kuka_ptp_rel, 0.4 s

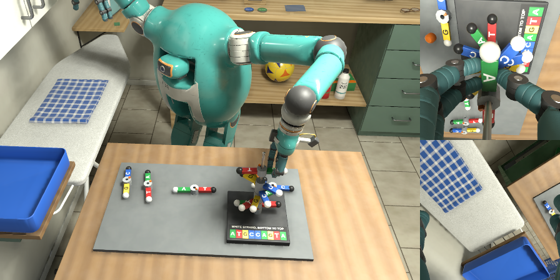R joints -9 147 64 89 -34 108 139, 313 -201 459, 0 0 -100, 0 100 0, 126, tips 0 -75 146, 12 74 147, -12 74 147. L joints 112 107 -100 85 -65 88 28, 401 545 208, 5 -14 -99, 87 49 -3, 12, tips 0 14 145, 12 -15 146, -12 -14 146. Torso joints 468. Base. Camera 1139 821 949, -64 -43 -64, -56 83 0

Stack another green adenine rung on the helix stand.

L: PTP_REL {A1 -2.71, A2 -0.10, A3 -1.23, A4 0.91, A5 0.76, A6 -3.91, A7 -0.76}
L: GRIP(0.0)
